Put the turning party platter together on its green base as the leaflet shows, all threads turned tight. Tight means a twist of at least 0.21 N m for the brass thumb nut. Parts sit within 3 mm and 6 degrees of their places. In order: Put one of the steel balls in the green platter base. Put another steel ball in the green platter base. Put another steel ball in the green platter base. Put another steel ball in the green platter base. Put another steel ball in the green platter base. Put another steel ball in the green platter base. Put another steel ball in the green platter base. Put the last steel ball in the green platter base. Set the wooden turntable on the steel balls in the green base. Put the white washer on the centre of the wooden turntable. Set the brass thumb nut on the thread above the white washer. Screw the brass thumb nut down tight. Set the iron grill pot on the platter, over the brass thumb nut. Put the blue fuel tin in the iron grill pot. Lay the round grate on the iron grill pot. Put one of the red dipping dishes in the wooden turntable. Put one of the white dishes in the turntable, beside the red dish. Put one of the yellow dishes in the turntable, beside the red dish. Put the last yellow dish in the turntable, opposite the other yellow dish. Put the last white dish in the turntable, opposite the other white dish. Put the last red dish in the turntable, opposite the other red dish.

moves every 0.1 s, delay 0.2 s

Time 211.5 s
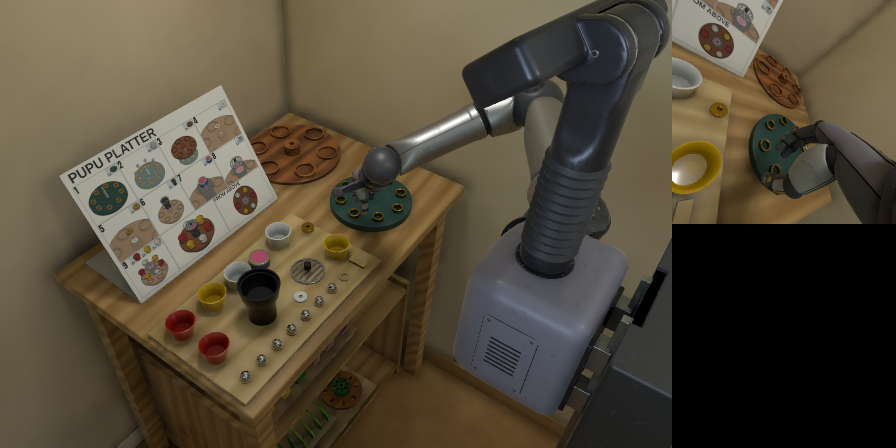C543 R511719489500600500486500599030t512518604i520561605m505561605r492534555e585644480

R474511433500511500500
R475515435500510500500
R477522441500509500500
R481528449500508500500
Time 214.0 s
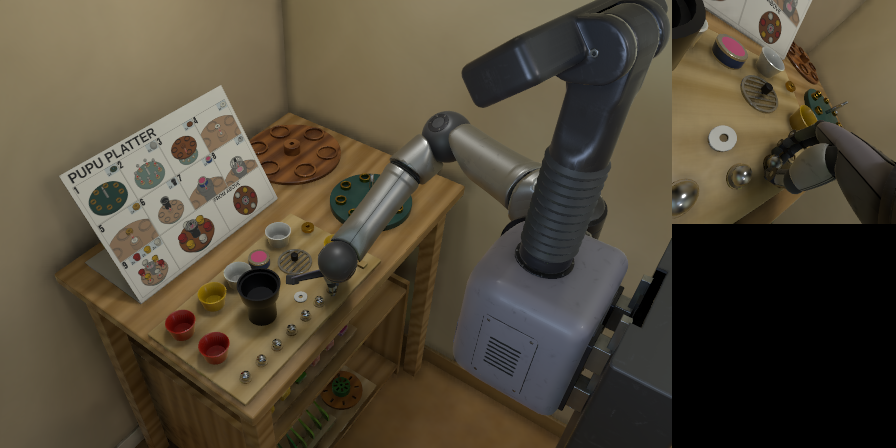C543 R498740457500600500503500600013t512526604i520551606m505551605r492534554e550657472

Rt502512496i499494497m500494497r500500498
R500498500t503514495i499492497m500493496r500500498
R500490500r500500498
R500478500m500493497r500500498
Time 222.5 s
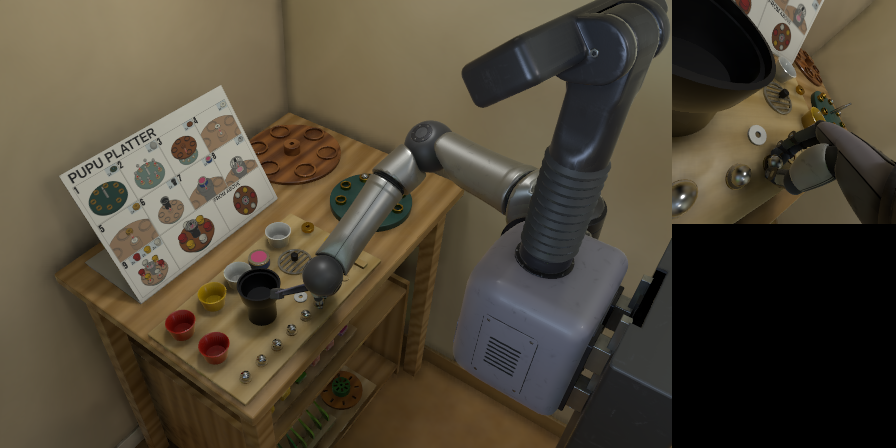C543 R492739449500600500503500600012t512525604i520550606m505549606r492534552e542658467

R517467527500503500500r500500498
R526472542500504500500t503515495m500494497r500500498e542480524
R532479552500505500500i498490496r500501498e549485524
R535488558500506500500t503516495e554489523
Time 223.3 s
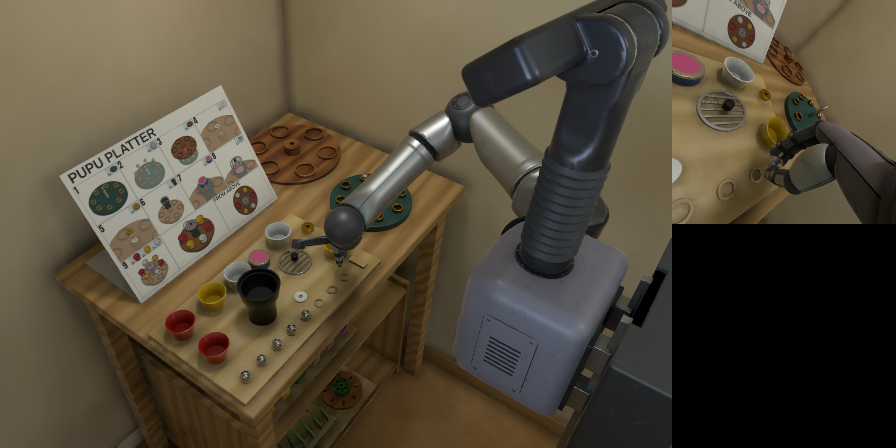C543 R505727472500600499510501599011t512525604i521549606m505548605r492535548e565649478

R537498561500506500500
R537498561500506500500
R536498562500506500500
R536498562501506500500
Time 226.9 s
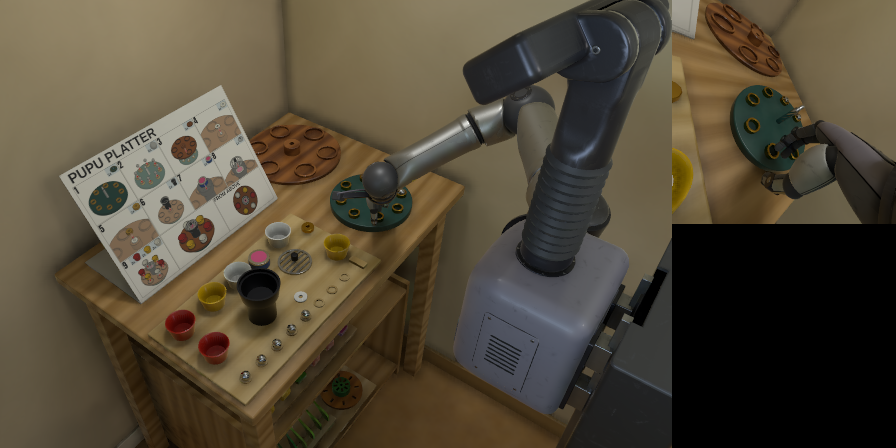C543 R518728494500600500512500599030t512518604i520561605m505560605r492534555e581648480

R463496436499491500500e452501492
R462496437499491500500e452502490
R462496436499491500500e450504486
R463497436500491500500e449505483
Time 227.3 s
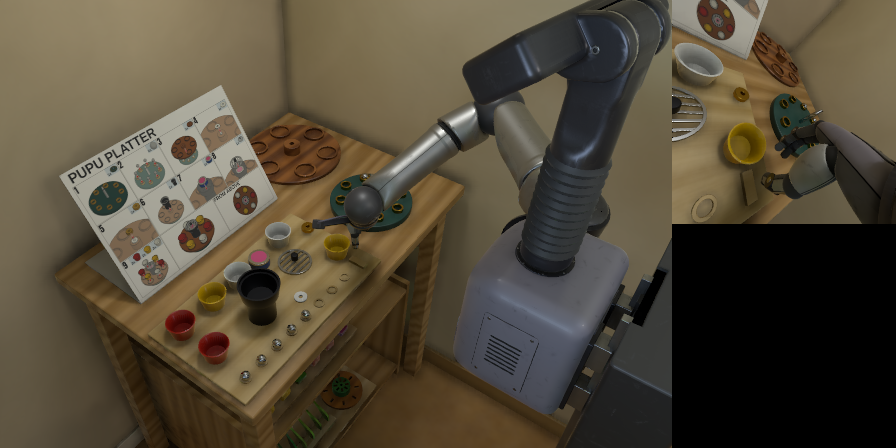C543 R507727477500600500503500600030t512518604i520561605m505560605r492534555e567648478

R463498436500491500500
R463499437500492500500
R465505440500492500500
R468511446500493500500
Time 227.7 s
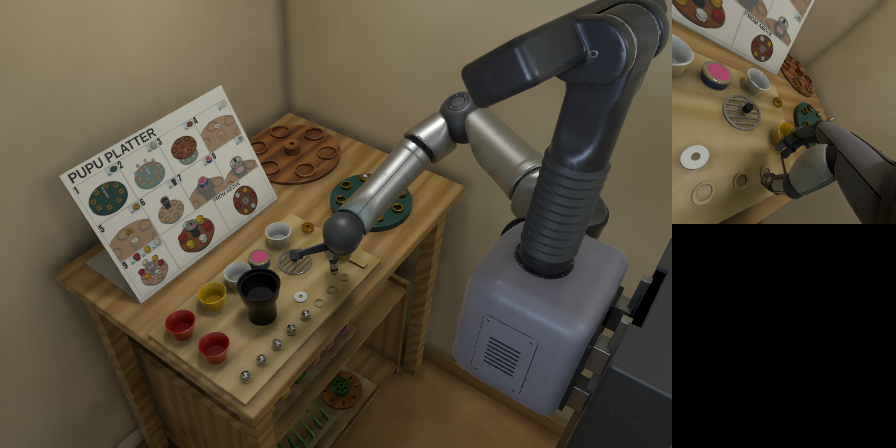C543 R496727458500600500493500600030t512518604i520561605m505560605r492534555e550650472

R476517459
R485519473
R493515486
R497509494
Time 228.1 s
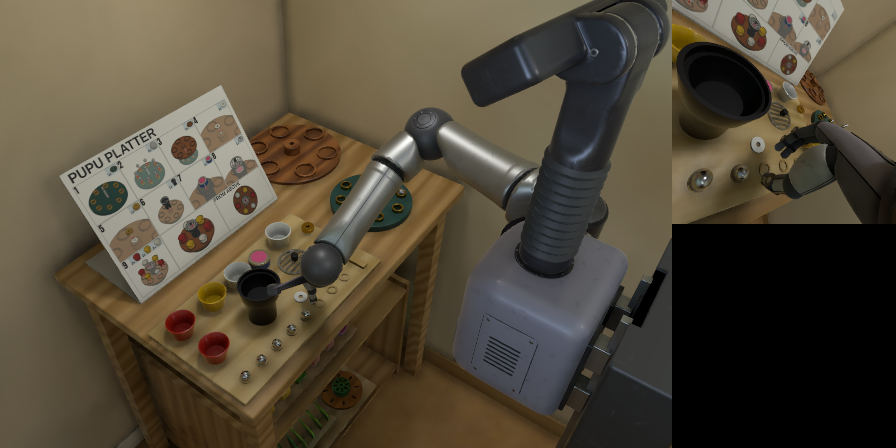C543 R486731441500600500486500599030t512518604i520561605m505560605r492534555e538653464

hold
hold
hold
hold
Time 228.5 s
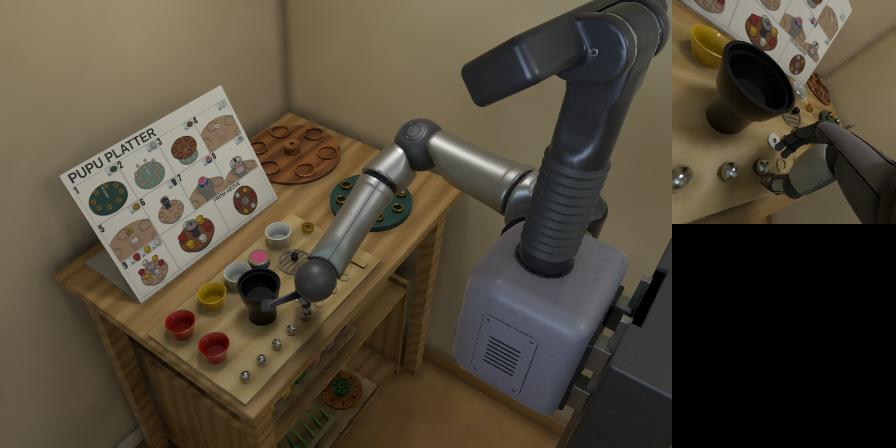C543 R485733440500600500486500599030t512518604i520561605m505560605r492534555e536655463

R501508499t500505500i500495500m500495500
R501515499e500512499
R501519499i500495500
R500516500t500504500i500495500m500495500
R500510500t500504500i500495500m500495500
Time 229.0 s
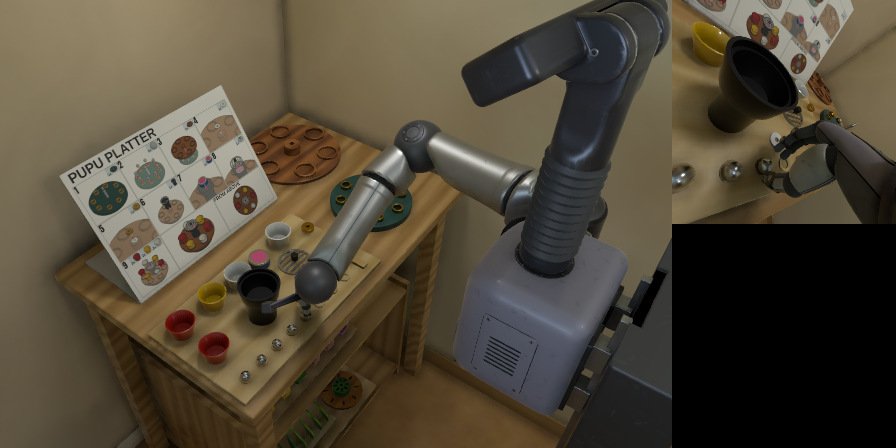C543 R485736440500600500486500599022t513522604i520557605m505556605r492534555e536657462

R500505499t500504500i500495500m500495500
Rt500499500i500495500m500495500
Ri500499500m500495500
Rt501505499i500498499m500499499
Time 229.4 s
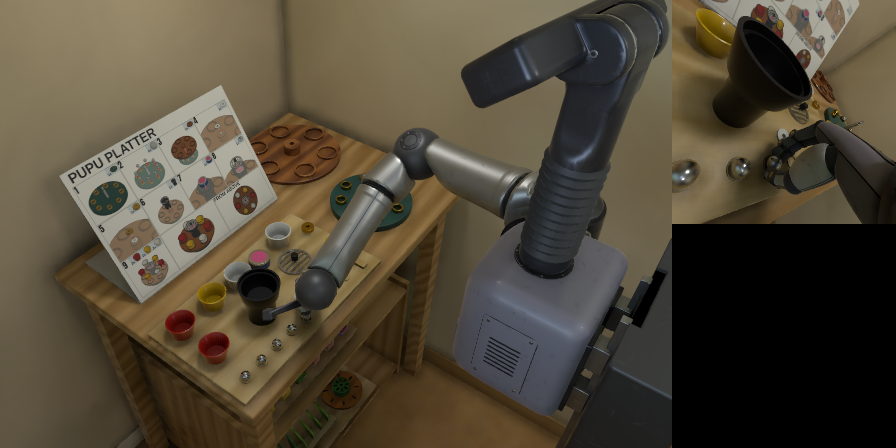C543 R485739440500600500486500599015t512524605i520551606m505551605r492534555e536659462

Rt501513497i499496498m500497498r500500498
Rt502518495i499493498m499495497
Rt501513496i499494498m499495498r500500497
hold
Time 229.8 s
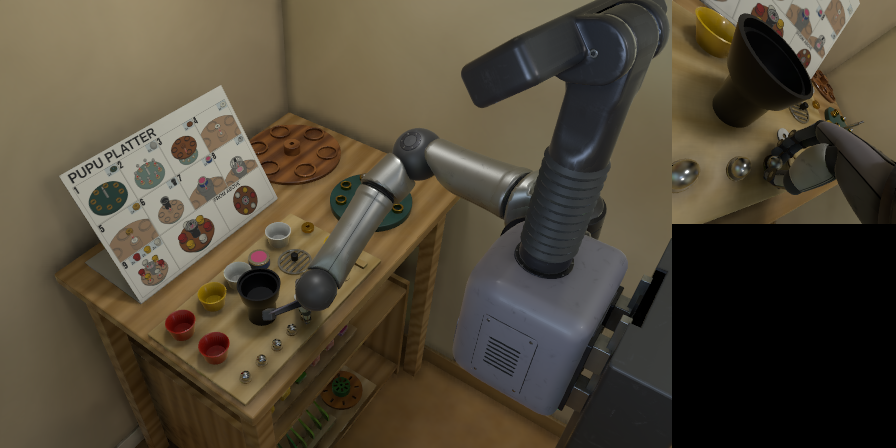C543 R485740440500600500486500599013t512525604i520551605m505550605r492534554e536659462

Ri498493498r500500498
R500498500t502512496m500494497r500500498
R501489500r500500498
R501477504t502513496i499492497r500500498
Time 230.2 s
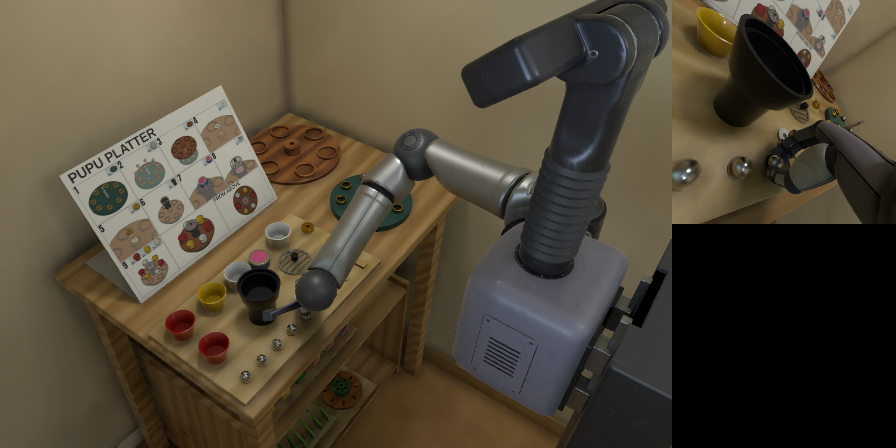C543 R485740440500600500486500599012t512526604i520551605m505550605r492534552e536659462

R504467516i499491497r500500498
R507463532r500501498
R511471549
R514482562t501514496m500494498r500501499
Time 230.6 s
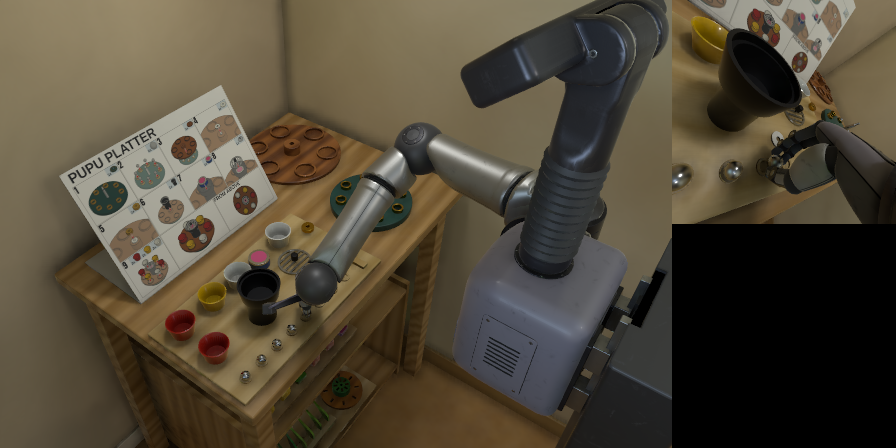C543 R486732444500600500486500599012t513526604i520551606m505550605r492534549e539654465

R516491570i498491497r500501499e546490526
R517496573
R517497574t502515496m500493497
R517498575t502515495r500501499
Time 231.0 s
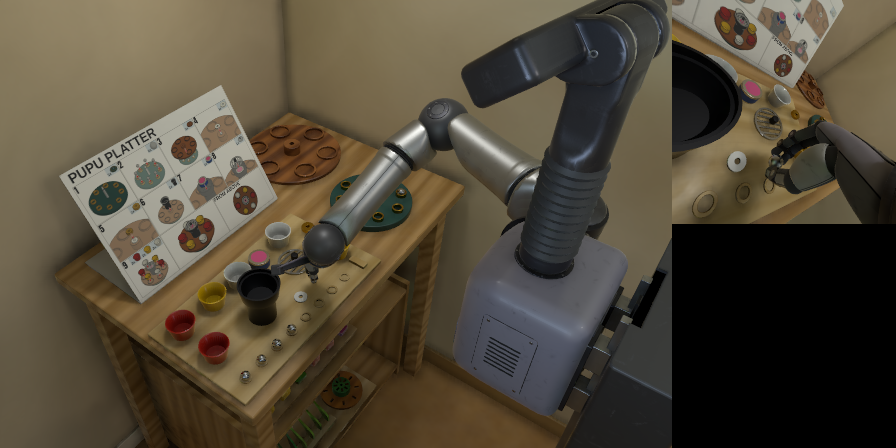C543 R490728464500600500486500599012t512526604i520551605m505550605r492535547e553649473

R516498575t502516495
R516498575i498490497
R516498574
R517498574e526503506
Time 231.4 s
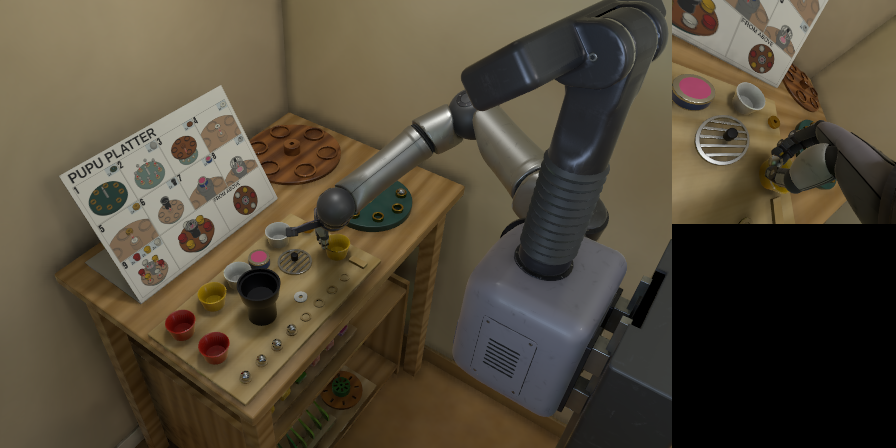C543 R495727484500600500486500599011t512526604i520551606m505550605r492536547e565648478

R517498574e521506505
R517498575
R517498575
R517499574
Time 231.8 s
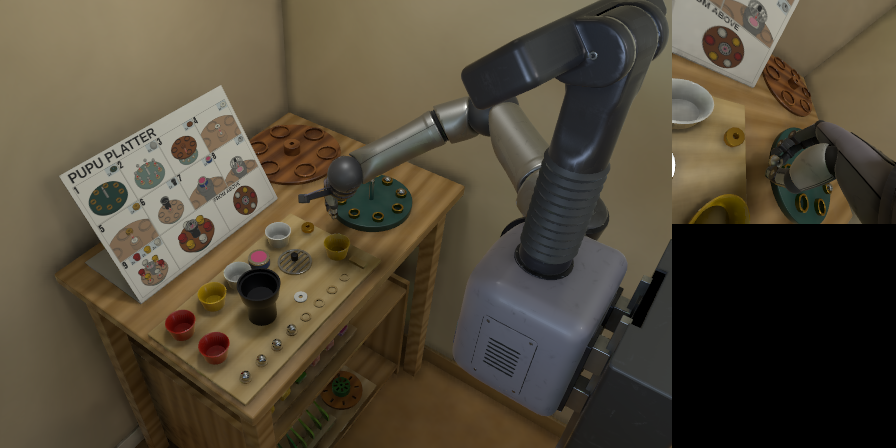C543 R500727508500600499486501599011t512526604i520551606m505550605r492536547e571649479

R516505569
R514513561
R510520543
R505523525
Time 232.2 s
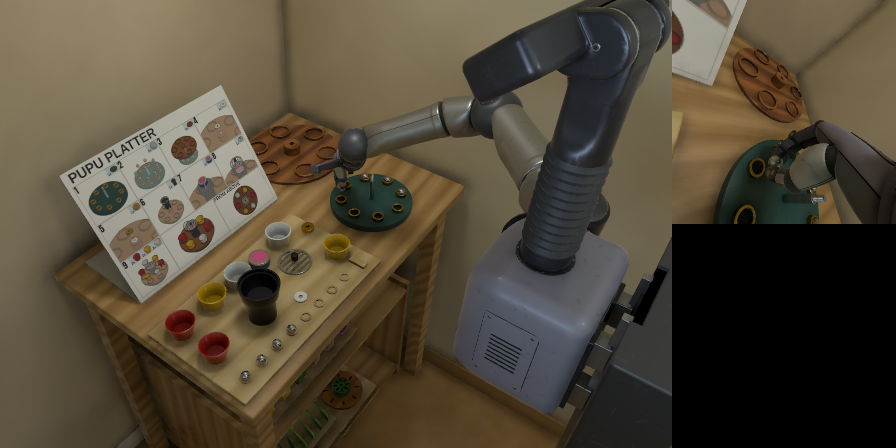C543 R505728530500600499486501599011t512526604i520551606m505550605r492536547e570652479

R502518510
hold
hold
hold
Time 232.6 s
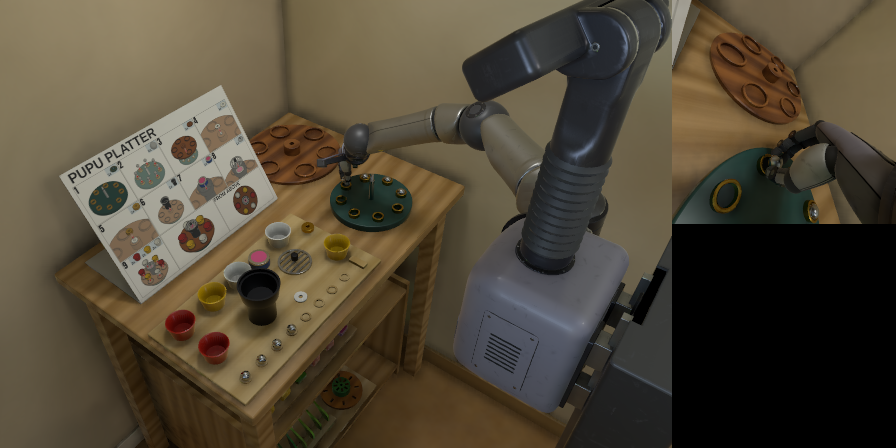C543 R507735539500600500486500599011t512526604i520551606m505550605r492536547e567656478

hold
R501500499t502512496i499492497m500495497
R501501500t501504499i500497499m500498499
Rt500499500i500501500m500501500
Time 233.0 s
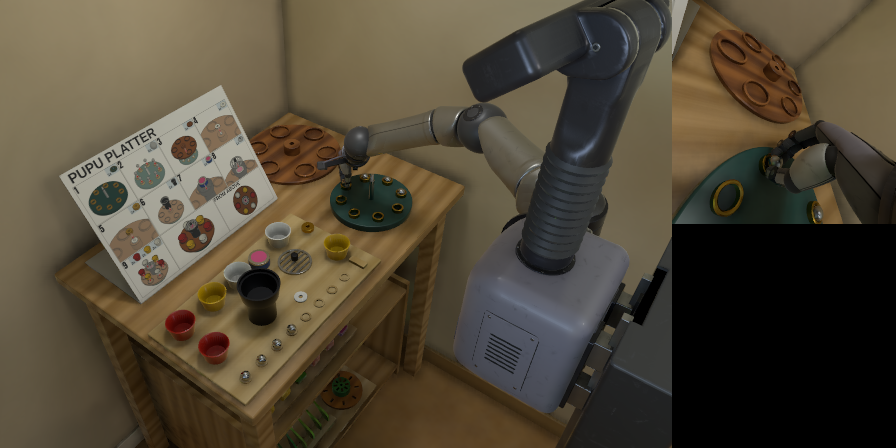C543 R507735539500600500486500599012t512526604i520551606m505550605r492536547e566657478

Rt500498500i499503500m500502500
Rt500498500i499504500m500504500
R500498499t500497500i500505500m500505501
R500494499t500493500i500509500m500511501r500499504
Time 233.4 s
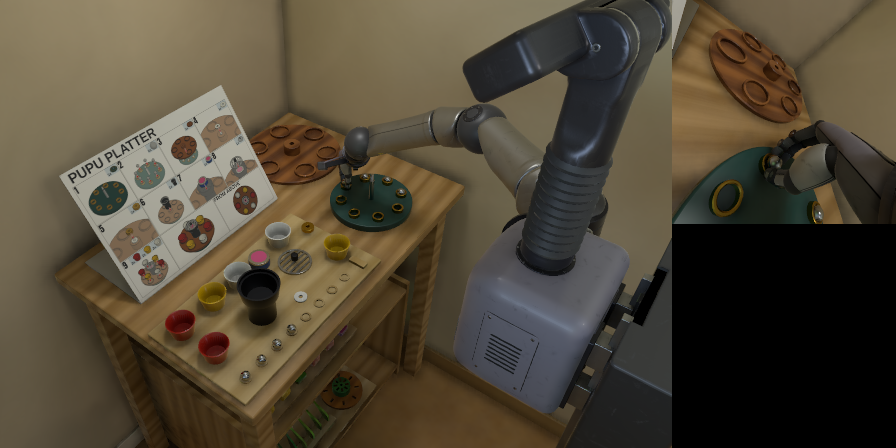C543 R507735539500600500486500599016t512523605i519553606m505551604r492536547e566657478

R500489497t500494500i500506500m500512501
R497482487t500497500m500507500r500500505
R494478473500501500500m500501500r500499505
R489480455500503500500
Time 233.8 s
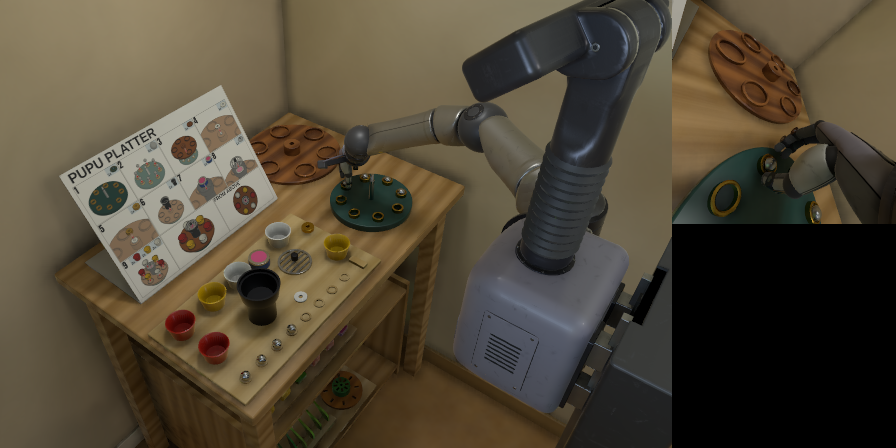C543 R507733539500600500486500599031t512518605i519561606m505562605r492535551e567655478

R485485441500504500500r500499503
R483491431500504500500r500499502
R482495427500505500500
R482497426500505500500e490496498
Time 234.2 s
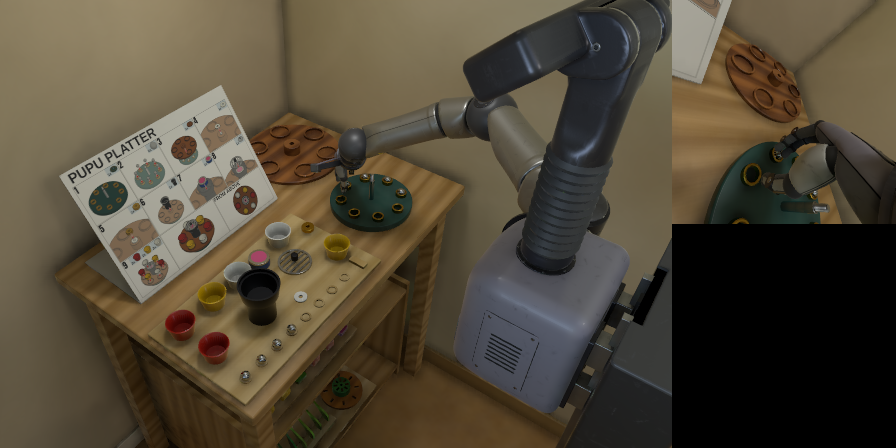C543 R502728521500600500490500599030t512518605i519561606m505561605r492534555e570650479

R481499426500505500500
R481499426500505500500
R481499426500506500500
R482499425500506500500
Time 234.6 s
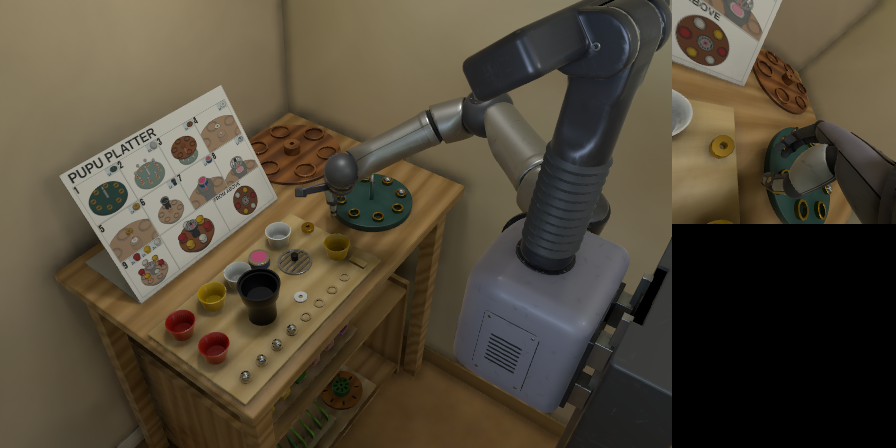C543 R496728498500600500495500600030t512518605i519561606m505561605r492534556e565648478

R482499426500506500500
R482499426500505500500
R482499426500505500500e461507482
R481499425500505499500
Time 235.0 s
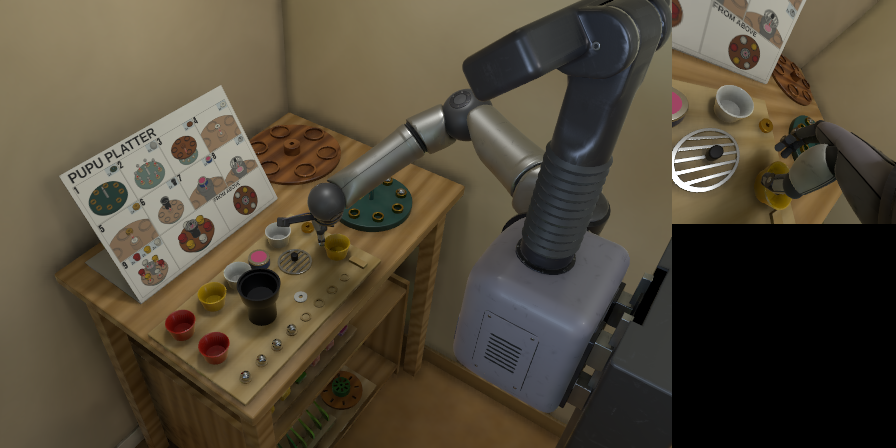C543 R491728479500600500501500600030t512518605i519561606m505561605r492534556e555648474

R482500425500505499500
R481500425500505500500
R482501426500505500500
R482504429499505500500
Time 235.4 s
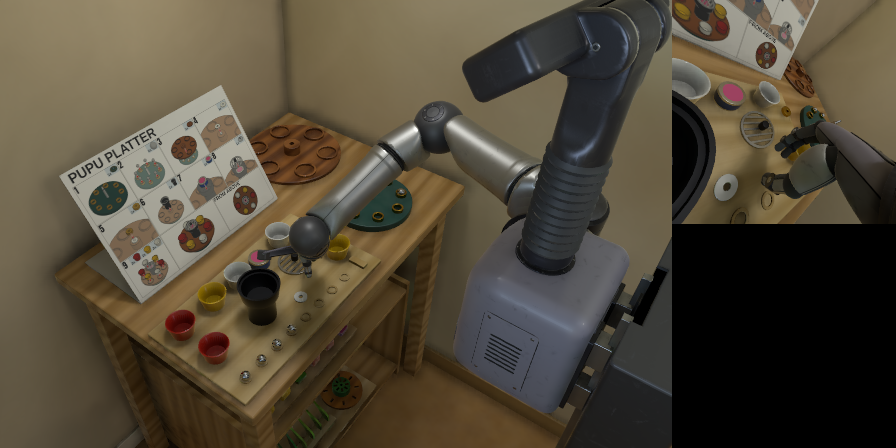C543 R484728453500600500507500600030t512518605i519561606m505561605r492534556e541651467

R484507435499504500500
R488512449500503500500
R492515465
R496513481e490513486
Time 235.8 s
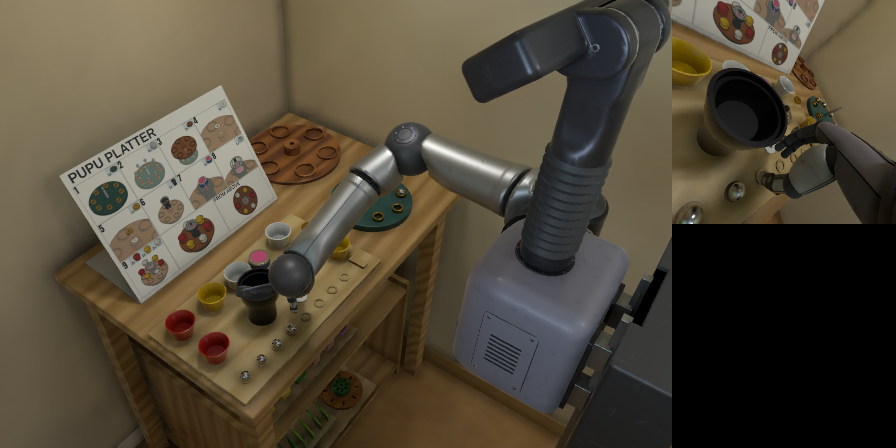C543 R480730436500600500511500599030t512518605i519561606m505561605r492534556e529655456

R498508491e497511494
Re500505499
hold
hold
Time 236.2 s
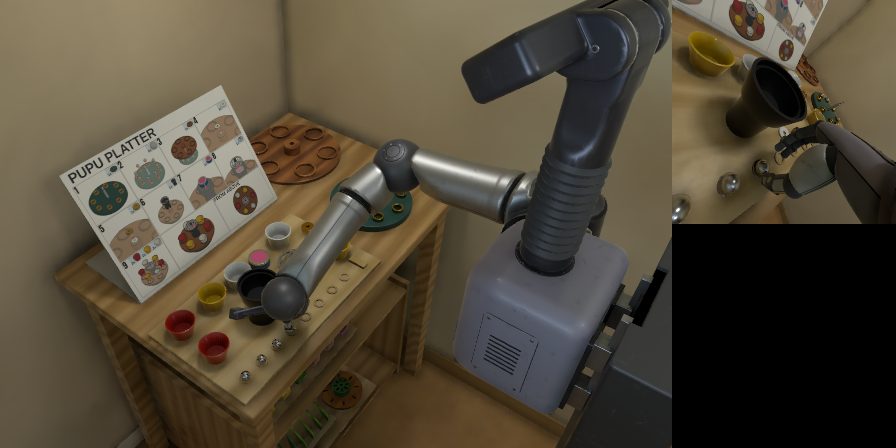C543 R478733431500600500512500599030t512518605i519561606m505561605r492534556e527659452

hold
R501508499t500505500i501494500m500496500
R501516499m500495500
R501519499t500505500i500493500m500495500
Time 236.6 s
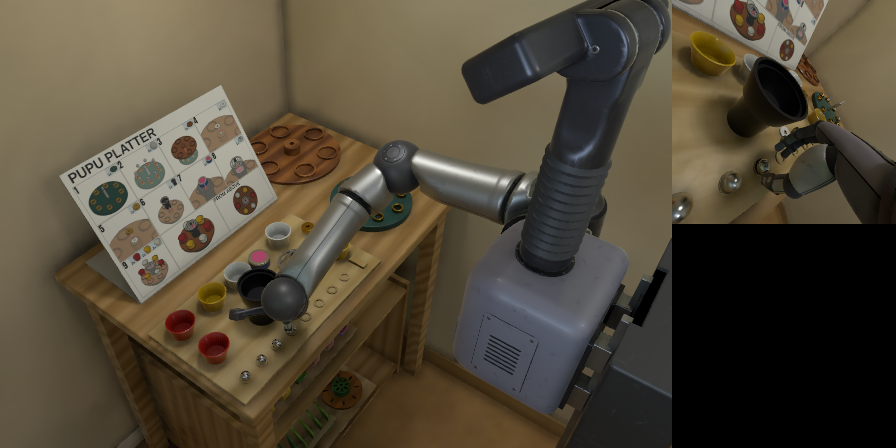C543 R478734431500600500512500599029t512519605i520560606m505560605r492534556e527659452

R500516499t500505500i500493500m500495500
R500510500t500504500i500493500m500495500
R500505500t500504500i500493499m500495500
Rt501500500i500498499m500495500
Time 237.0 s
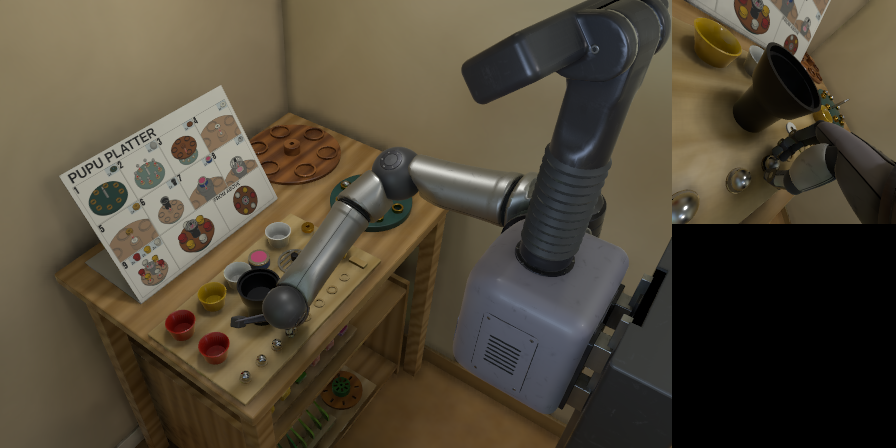C543 R478739431500600500512500599016t512524605i520552606m505554605r492534556e526662451

Rm500495500
Rt501503499i499498499m500499499
Rt501510498i499494499m500498499r500500499
Rt501516495i498491497m499495497r500500498
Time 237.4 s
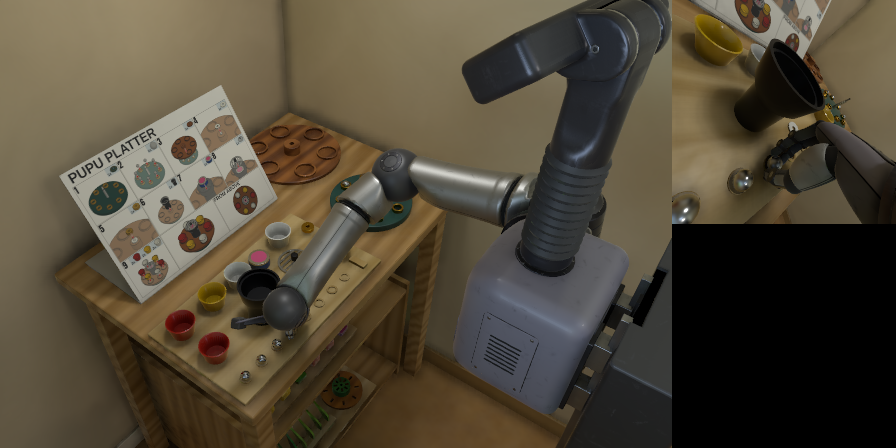C543 R478740431500600500512500599014t513523605i520550606m505550605r492534555e526662451

Rt501515496r500500497
Rt501515495i498491497m500493497
Rm500493497r500500498
R501498499t502515495r500500498
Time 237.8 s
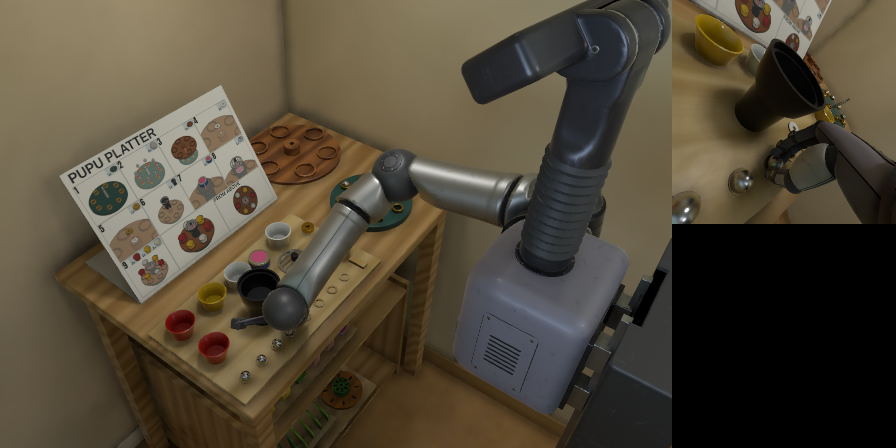C543 R478740431500600500512500599012t512525604i520549606m505550605r492534553e526662451

R501489500r500500498
R504478504t502515495i498490496m500492496r500500498
R512469517500502500500r500500498
R522467531500503500500
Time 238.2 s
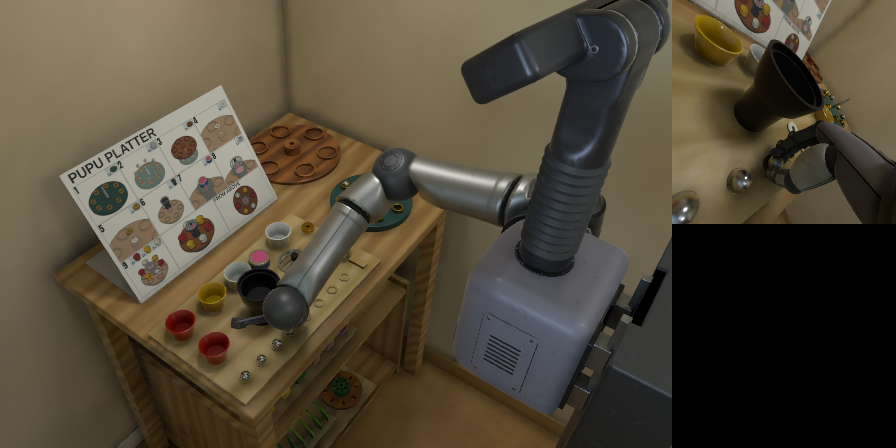C543 R479737431500600500512500599011t511526604i521550606m505550605r492534551e527660452

R531473546500504500500t503516495m499493497r500501498
R538480555500505500500e545483543
R542488561500505500500t503518495
R543494562500506500500r500501499
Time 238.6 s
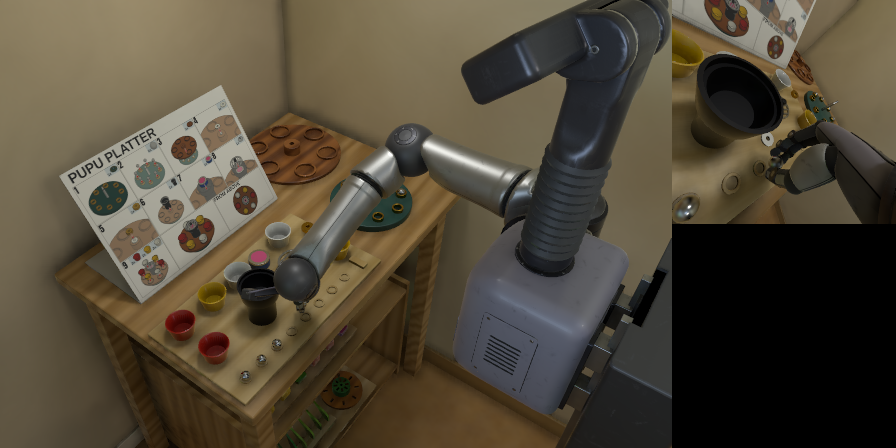C543 R486729443500600500515500599011t511525604i521549605m505550605r492534548e536653462

R543497563500506500500m500493497
R543498563500506500500i497490496
R544498563500506499500
R544498563500506499500e559495520
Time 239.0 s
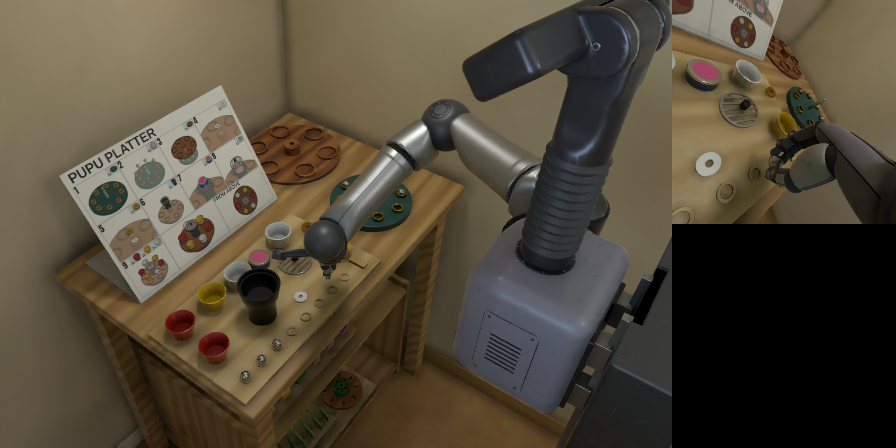C543 R501727465500600500522500598011t511526605i521549605m505550605r492535547e553650474

R543498562500506500500
R543498562500506500500
R543498563501506500500
R543498563501506500500
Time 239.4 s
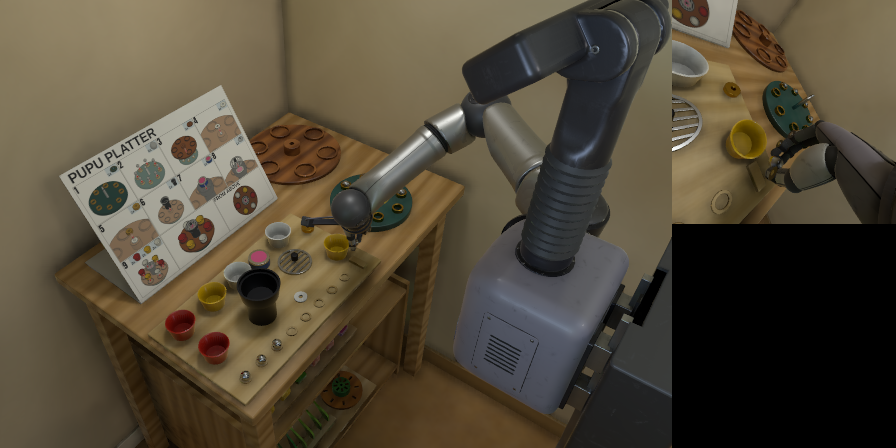C543 R513727483500600499527501596011t511526605i520549605m505550605r492535547e571648479

R543499563501506500500
R543501562500506500500
R541507559500505500500
R537514553500504499500
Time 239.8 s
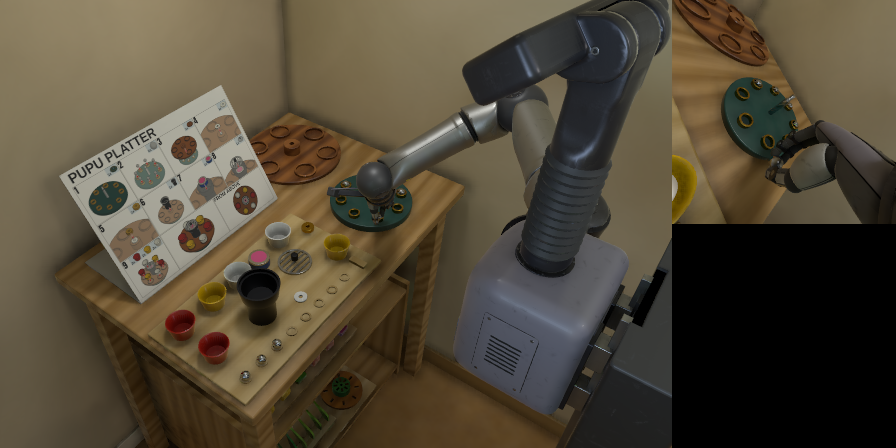C543 R526727502500600500534500594011t511526605i520549605m505550605r492535547e586647480

R527520539
R517523524
R508518511501501500500
hold
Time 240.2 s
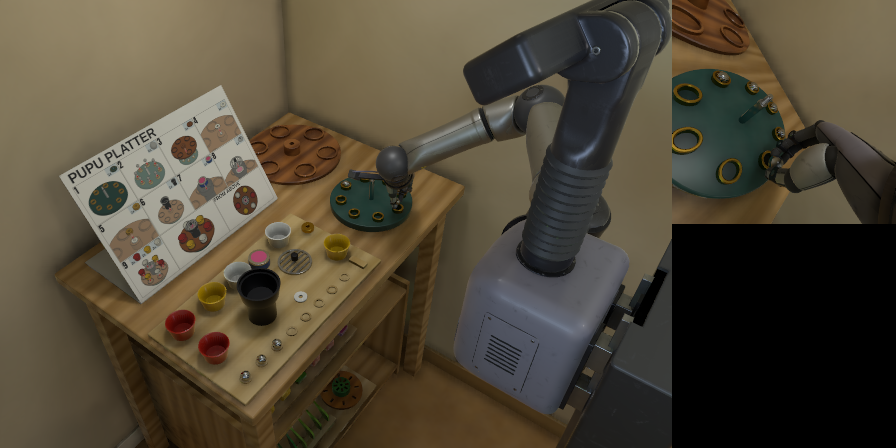C543 R536733517500600499537501593011t511526605i520549605m505550605r492535547e591649479

hold
hold
hold
hold
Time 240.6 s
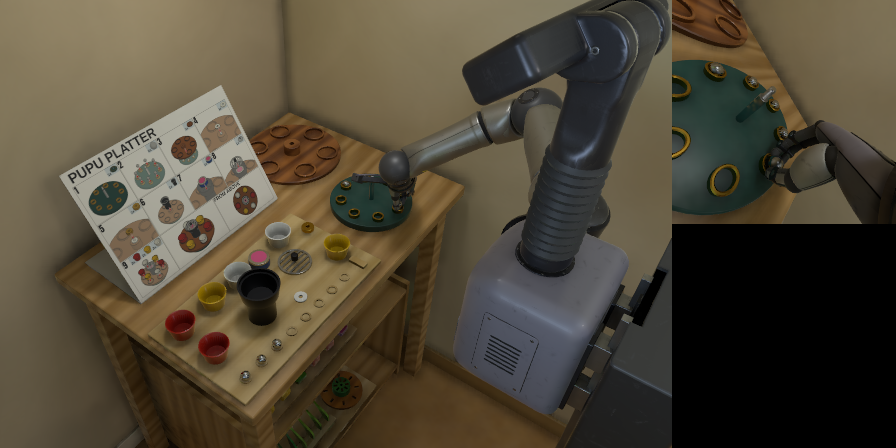C543 R537735518500600500537500593011t511526605i520549605m505550605r492535547e590650480

R501500499t502509497i499495498m500496498
R501501499t500499500i500499500m500499500
Rt500498500i500501500m500502500
R501501499t500498500i500503500m500503500
Rt500498500i500505500m500504500
R501499500t501494500i500511500m500508500r500499502
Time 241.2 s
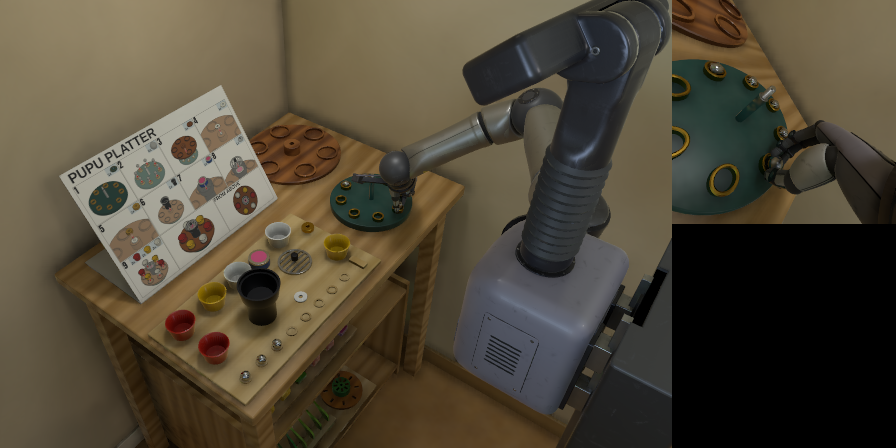C543 R537735517500600500537500593016t511523605i520550605m505551605r492535547e590650480

R501495499i500513500m500508500r500499504
R500488499t501497500r500498505
R499473498i500503500r500499505
R497458496i500499500r500500504
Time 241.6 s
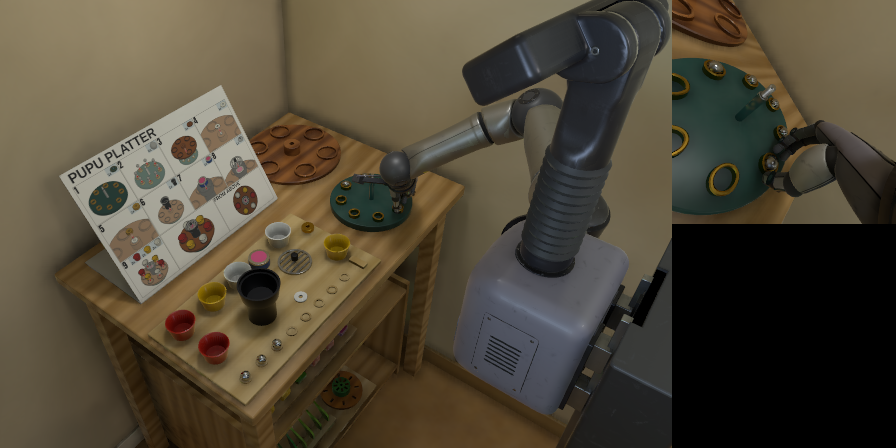C543 R538734518500600500537500593031t512518605i520562605m505560605r492534551e591650479

R492445489500499500500e518489497
R486440479
R476452464500499500500
R467468450500499500500r500500501
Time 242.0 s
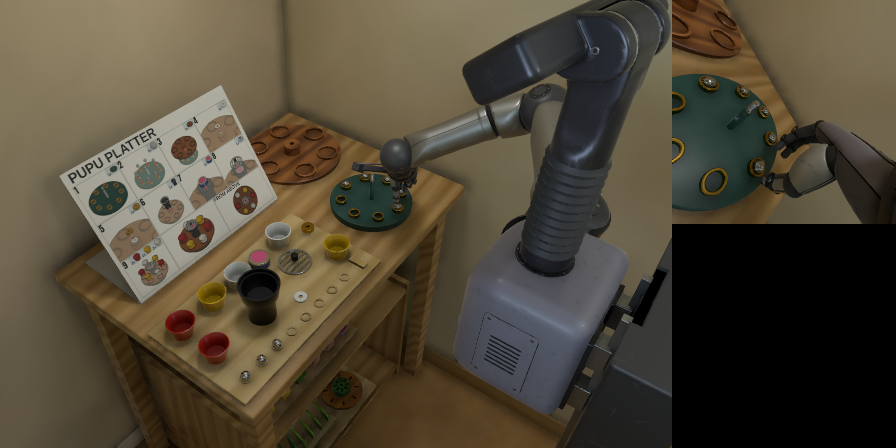C543 R536720515500600500537500593030t512518605i520561605m505560605r492534555e595646479

R460484440500498500500
R457493436
R456497434500498500500
R456499434
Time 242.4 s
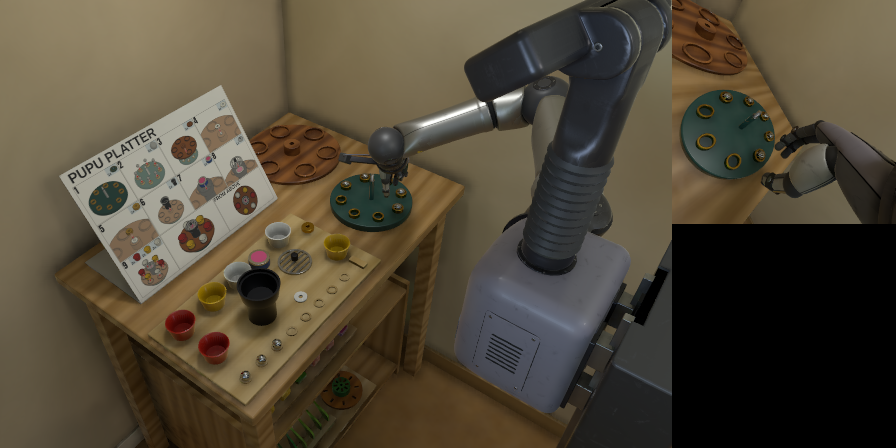C543 R526713502500600500536500593030t512518605i520561605m505561605r492534556e587643479

R456500433500498500500e441498494
R456500433e439501490
R456500433500498500500e439503486
R456499433e437501480
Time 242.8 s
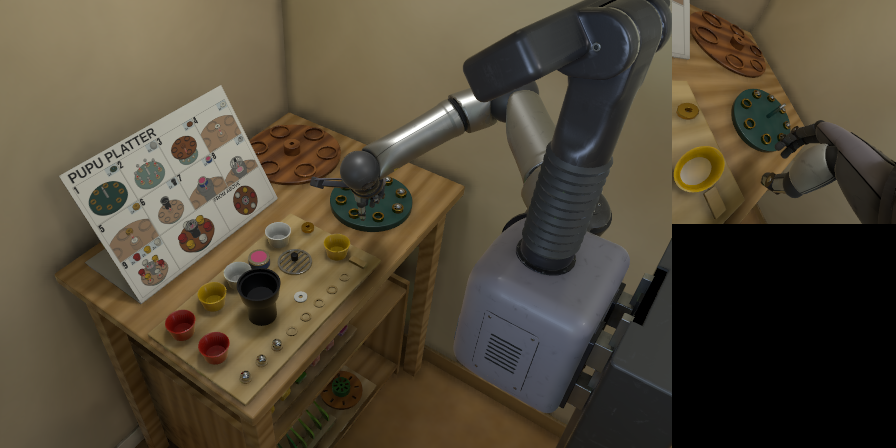C543 R511712479500600500534500594030t512518605i520561605m505561605r492534556e570641478

R456499433499498500500e434495472
R456499433
R456499432500498500500e437492460
R456500432500498500500e440494455
